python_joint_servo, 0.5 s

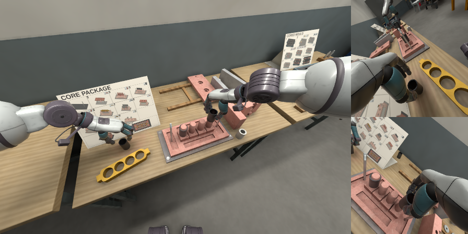R joints 135 66 -122 131 60 -43 44, 590 -185 176, 0 1 -100, 82 57 1, 33, tips 22 28 153, 31 83 154, 6 80 154. L joints 127 81 -125 128 97 -37 -34, 491 276 90, 0 0 -100, -35 94 0, 58, tips 22 -19 153, 30 -97 154, 6 -97 154. Torso joints 447. Base. Head 0 51. Camera 208 0 617, 63 0 -78, 0 -100 0
right.servo_j([2.362, 1.145, -2.135, 2.291, 1.050, -0.751, 0.762])
right.gripper.move(0.033)
right.move_thumb(0.022, 0.028, 0.153)
right.move_index(0.031, 0.083, 0.154)
right.move_middle(0.006, 0.080, 0.154)
left.servo_j([2.224, 1.421, -2.176, 2.238, 1.699, -0.649, -0.595])
left.gripper.move(0.058)
left.move_thumb(0.022, -0.019, 0.153)
left.move_index(0.030, -0.097, 0.154)
left.move_middle(0.006, -0.097, 0.154)
torso.move(0.447)
base.move(0.000, 0.000, 0.000)
head.move(0.000, 0.891)

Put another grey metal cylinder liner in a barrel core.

right.servo_j([2.280, 1.132, -2.136, 2.268, 0.970, -0.716, 0.786])
right.gripper.move(0.018)
right.move_thumb(0.023, 0.050, 0.148)
right.move_index(0.030, 0.068, 0.150)
right.move_middle(0.006, 0.074, 0.152)
left.move_index(0.030, -0.098, 0.155)
